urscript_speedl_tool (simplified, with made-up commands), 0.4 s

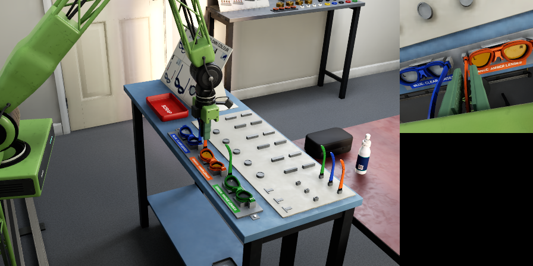R 23 780 1365, 0 100 0, 42 0 -91, 14. Base. Camera 1705, 0 49 87, 100 -1 0

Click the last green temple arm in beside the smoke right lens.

speedl(in_tool([0.000, 0.000, -0.018, 0.00, 0.00, 0.00]), a=5)
rq_move(201)
set_base([0.000, 0.000, 0.000])
